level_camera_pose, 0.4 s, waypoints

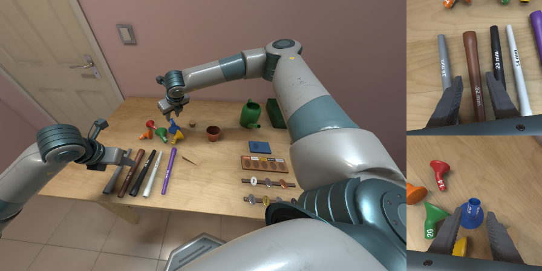R -158 435 557, -26 87 43, 78 -8 63, 43. L -308 471 298, 3 92 39, 100 0 -7, 41. Base. Head -26 46. Camera 548, 0 72 70, 100 0 0
R460609389474587543578492563043 L423618325503592539600500493041 B500500500 E500500

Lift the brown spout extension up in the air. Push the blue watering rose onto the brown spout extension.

R456623396474587543578492562043 L423633331503592538600500492041
